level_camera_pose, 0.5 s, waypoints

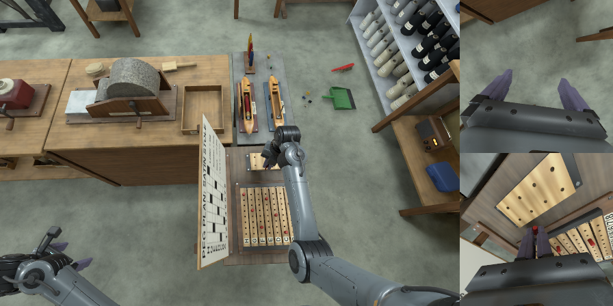R 157 812 275, -15 98 -14, 91 8 -41, 10. L -516 764 -56, 3 99 11, 89 3 -45, 94. Base. Head -12 68. Camera 888, 0 93 37, 100 0 0
R539703319485598486591508459010 L371691236503599511589503455094 B500500500 E500500

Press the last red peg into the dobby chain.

R559703282503592540595510470000
